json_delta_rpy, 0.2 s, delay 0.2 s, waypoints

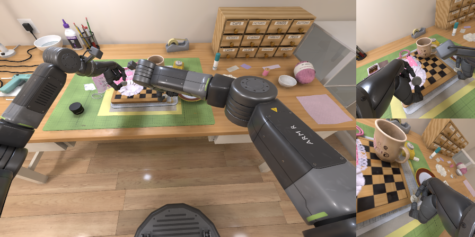R 623 22 37, 2 4 -100, 72 -69 -1, 8, tips 18 29 106, 18 61 108, 6 43 69, -10 41 62, -21 39 56. L 643 199 104, -6 -42 -90, -99 16 -1, 15, tips 17 -25 106, 17 -66 108, 6 -43 71, -10 -41 62, -21 -39 56. Camera 149 -2 516, 59 -4 -80, -5 -100 1

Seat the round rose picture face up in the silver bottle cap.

{"right": {"position": {"x": 3.7, "y": 1.9, "z": 11.1}, "rotation": {"roll": 6.1, "pitch": -2.7, "yaw": 3.9}, "grip": 0.06, "thumb": {"thumb_x": 0.0, "thumb_y": 0.5, "thumb_z": -0.7}, "index": {"index_x": 0.7, "index_y": -2.4, "index_z": -0.3}, "middle": {"middle_x": -0.1, "middle_y": 0.0, "middle_z": 0.5}, "ring": {"ring_x": -0.1, "ring_y": 0.2, "ring_z": 0.1}, "little": {"little_x": -0.1, "little_y": 0.0, "little_z": 0.6}}, "left": {"position": {"x": 0.9, "y": -14.6, "z": -0.1}, "rotation": {"roll": 1.3, "pitch": 0.3, "yaw": -0.4}, "grip": 0.15, "thumb": {"thumb_x": -0.1, "thumb_y": -0.5, "thumb_z": 0.2}, "index": {"index_x": 0.2, "index_y": 1.8, "index_z": -0.6}, "middle": {"middle_x": -0.1, "middle_y": 0.0, "middle_z": 0.7}, "ring": {"ring_x": -0.1, "ring_y": 0.8, "ring_z": 0.8}, "little": {"little_x": -0.3, "little_y": 0.1, "little_z": 1.2}}}
